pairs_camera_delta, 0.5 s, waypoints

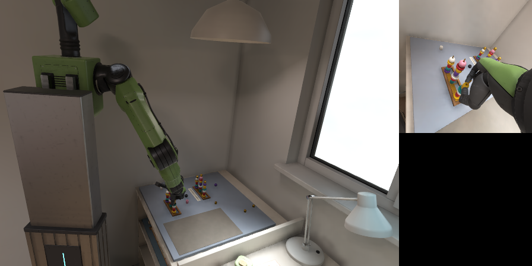R -131 367 1273, -17 90 40, 30 -34 89, 4, tips 18 32 106, 18 60 108, 6 44 66, -10 42 58. Base. Camera 1624, 7 -94 -33

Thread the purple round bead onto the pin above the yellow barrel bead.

position x=+17 y=-49 z=-3 rotation rx=+0.6 ry=-6.3 rz=-4.3 grip=+10 thumb thumb_x=-1 thumb_y=-7 thumb_z=+0 index index_x=-1 index_y=+8 index_z=-1 middle middle_x=+0 middle_y=+0 middle_z=+5 ring ring_x=+0 ring_y=-1 ring_z=+5 | base forward=+0 left=+0 turn_left=+0.0
